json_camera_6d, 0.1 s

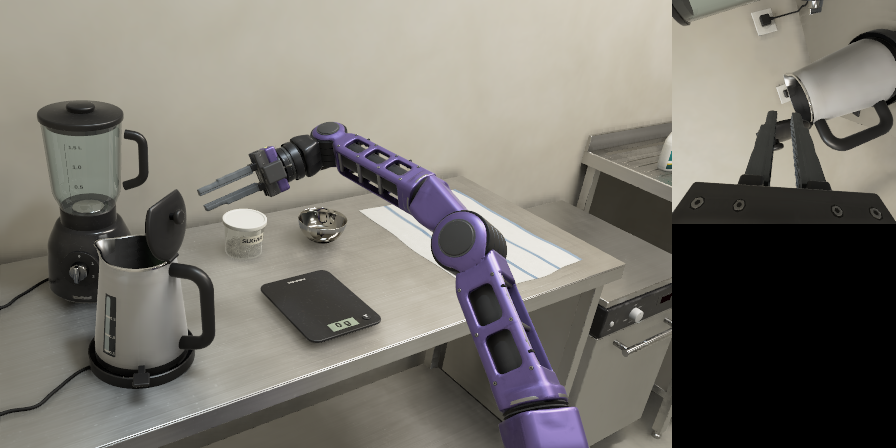R -219 -44 1157, -86 41 -30, 35 91 24, 17. Camera 775, 9 -89 -45
{"arm": {"position": [-0.219, -0.044, 1.157], "rotation": [-0.374, -0.105, 0.922, 0.348, 0.905, 0.244], "gripper": 0.017}}

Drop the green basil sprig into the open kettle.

{"arm": {"position": [-0.193, -0.057, 1.165], "rotation": [-0.374, -0.107, 0.921, 0.349, 0.904, 0.247], "gripper": 0.043}}
